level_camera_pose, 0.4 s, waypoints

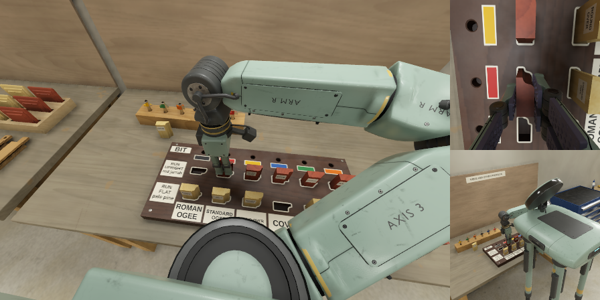R -2 397 259, 11 99 -3, -12 -1 -99, 18. Base. Head 9 52. Camera 471, 0 78 62, 100 0 0
R499599315511599497488499401018 B500500500 E500500

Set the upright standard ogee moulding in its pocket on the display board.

R499601315511599497488499401000
